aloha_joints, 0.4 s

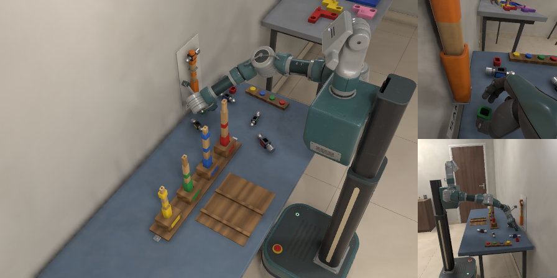R joints 81 4 -119 53 -117 91 -3, 670 -102 42, 48 -15 -86, -31 -95 0, 37, tips 15 21 124, 24 73 125, 6 73 125, -10 40 66, -22 40 59. Torso joints 619. Base. Camera -137 971 1304, 39 -54 -74, -83 -55 -4
[1.411, 0.062, -2.071, 0.929, -2.036, 1.586, -0.044, 0.39, 0.015, 0.021, 0.124, 0.024, 0.073, 0.125, 0.006, 0.073, 0.125, -0.010, 0.040, 0.066, -0.022, 0.040, 0.059, 0.619, 0.000, 0.000, 0.000]

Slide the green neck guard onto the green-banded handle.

[1.362, 0.033, -2.083, 0.860, -2.049, 1.551, -0.049, 0.34, 0.015, 0.021, 0.124, 0.023, 0.073, 0.125, 0.006, 0.073, 0.125, -0.010, 0.041, 0.066, -0.021, 0.040, 0.059, 0.619, 0.000, 0.000, 0.000]
